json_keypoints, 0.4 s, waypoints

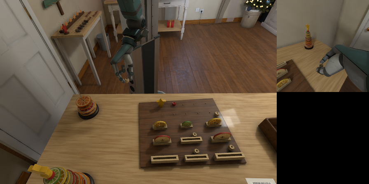R 219 -379 195, 53 -18 -83, -32 -95 0, 6, tips 15 31 124, 16 61 125, 7 44 67. Base. Camera 597 -621 564, -55 43 -71, 67 74 -7
{"arm": {"points": [155.5, -357.4, 293.9, 223.7, -366.8, 194.8, 215.2, -391.7, 194.8], "thumb": [15.4, 30.9, 124.4], "index": [15.8, 60.7, 125.4], "middle": [6.7, 43.8, 66.9]}, "base": [0.0, 0.0, 0.000]}

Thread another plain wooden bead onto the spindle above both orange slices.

{"arm": {"points": [88.8, -427.9, 327.6, 152.2, -452.5, 228.2, 142.2, -469.9, 228.2], "thumb": [15.5, 35.7, 123.3], "index": [16.5, 56.0, 124.2], "middle": [6.6, 43.7, 66.7]}, "base": [-0.2, 0.0, 0.000]}
